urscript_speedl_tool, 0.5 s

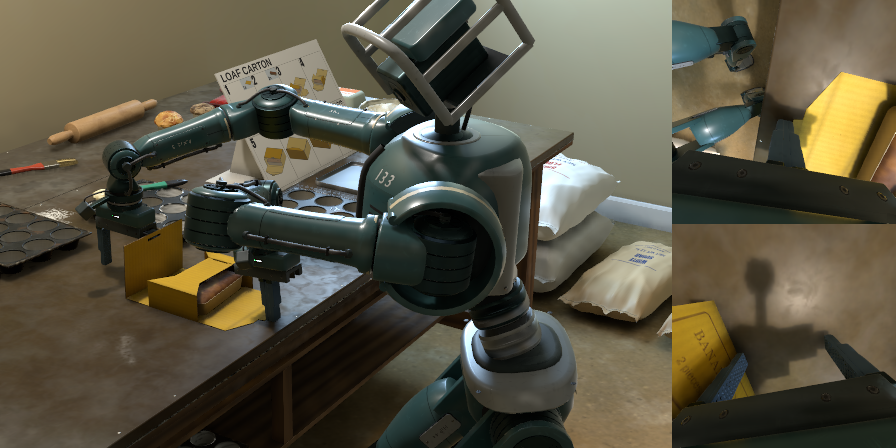R -390 830 1825, -2 100 0, -84 -1 54, 104. L -108 838 1642, 8 100 -5, -83 10 54, 0. Base. Camera 851, 0 38 93, 100 0 0

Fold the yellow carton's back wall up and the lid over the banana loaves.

speedl(in_tool([-0.001, -0.023, 0.011, 0.00, 0.00, 0.00]), a=5) # right
rq_move(14) # right
speedl(in_tool([0.000, 0.000, 0.000, 0.00, 0.00, 0.00]), a=5) # left
rq_move(255) # left
set_base([0.000, 0.000, 0.000])
